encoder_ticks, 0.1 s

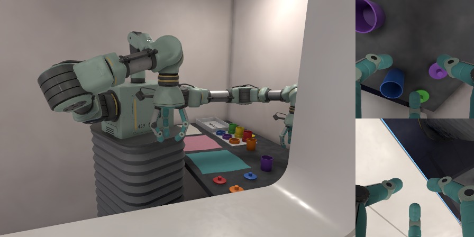R joints 111 34 -77 116 -111 130 130, 382 -131 1170, 0 0 -100, 0 100 0, 39, tips 0 -28 146, 24 14 146, -24 14 146. L joints 84 70 -75 77 -137 123 89, 471 551 1004, -1 0 -100, -58 81 1, 69, tips 0 43 147, 37 -22 147, -37 -21 146. Torso joints 386. Base. Camera 919 -583 1396, -72 65 -24, 67 74 1
3307,2437,1172,3366,790,3531,3524,39,0,-28,146,24,14,146,-24,14,146,3005,2847,1194,2927,492,3446,3065,69,0,43,147,37,-22,147,-37,-21,146,386,0,0,2048

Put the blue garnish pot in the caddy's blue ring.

3307,2437,1172,3365,791,3532,3524,39,0,-28,146,24,14,146,-24,14,146,3025,2734,1181,2810,472,3440,3063,70,0,44,147,38,-22,147,-37,-21,146,386,0,0,2048
